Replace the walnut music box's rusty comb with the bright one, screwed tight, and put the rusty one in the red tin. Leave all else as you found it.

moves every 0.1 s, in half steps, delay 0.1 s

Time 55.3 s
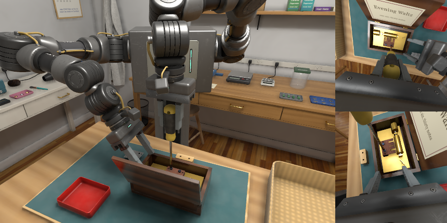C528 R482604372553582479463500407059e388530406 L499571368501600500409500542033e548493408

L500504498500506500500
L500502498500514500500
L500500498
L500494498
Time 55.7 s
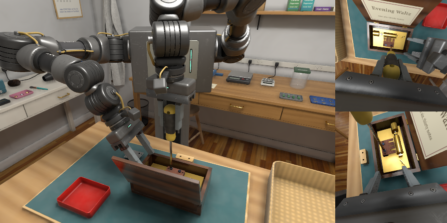C528 R482604372553582479463500407059e388530406 L499571368501600500412500548033e548493408

L500486498
L500482498
L500488500
L500496498500502500500
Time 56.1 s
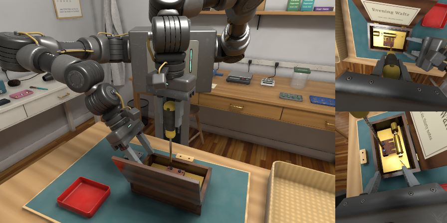C528 R482604372553582479463500407059e388530406 L499569368500600500412500548033e548491409

hold
L502500498
hold
L502500498500524502500
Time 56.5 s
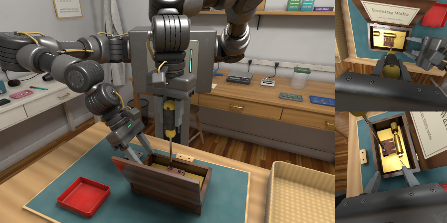C528 R482604372553582479463500407059e388530406 L499569368500600500413500549033e548491409

L502502498500566502500
L506504496500598500500e501478518
L508504496500608500500
L510500494500608500500
